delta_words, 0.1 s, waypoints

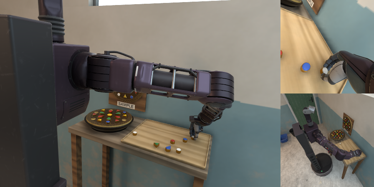R 294 400 771, 0 100 0, -6 0 100, 16, tips 13 26 104, 20 55 105, 5 54 105, -8 34 54, -18 33 49. Base. Camera 422, 2 25 97, 100 -7 0

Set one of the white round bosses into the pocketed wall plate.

R up 5 away 1 cw 1 close 15t501509497i499496498m500497498r500500498l500500499 B500500500
